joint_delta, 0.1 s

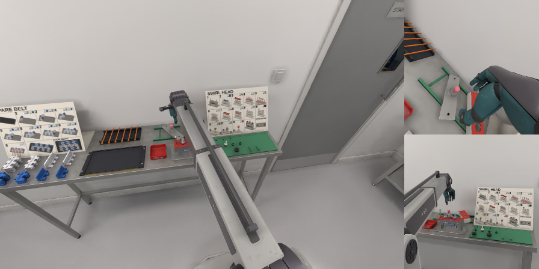R joints -10 96 225 0 -57 1, 855 151 173, 3 1 -100, 99 16 3, 58, tips 15 10 122, 21 87 123, 4 80 123, -12 85 120, -28 80 107. Torso joints 680. Base. Head -12 43. Camera 36 154 786, 72 -15 -68, -21 -98 0

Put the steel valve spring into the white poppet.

R517515466537472437486t500506500i500490500m500493500r500489500l500494501 B500500500
